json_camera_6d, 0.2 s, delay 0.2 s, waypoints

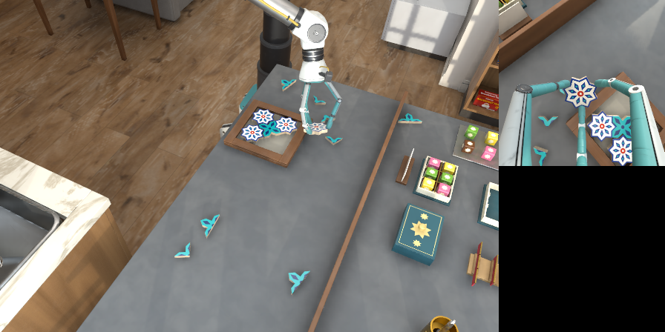R 203 -120 1242, 12 88 46, -98 3 19, 61, tips 0 -34 199, 31 19 199, -35 20 200. Base. Camera 967, 0 -63 -78
{"arm": {"position": [0.203, -0.120, 1.242], "rotation": [-0.149, 0.470, -0.870, -0.982, 0.035, 0.187], "gripper": 0.061, "thumb": [0.000, -0.034, 0.199], "index": [0.031, 0.019, 0.199], "middle": [-0.035, 0.020, 0.200]}, "base": [0.000, 0.000, 0.000]}

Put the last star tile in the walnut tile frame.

{"arm": {"position": [0.122, -0.109, 1.240], "rotation": [0.496, 0.470, -0.730, -0.867, 0.304, -0.394], "gripper": 0.046, "thumb": [0.000, -0.030, 0.199], "index": [0.023, 0.017, 0.198], "middle": [-0.024, 0.014, 0.198]}, "base": [0.001, 0.000, 0.000]}
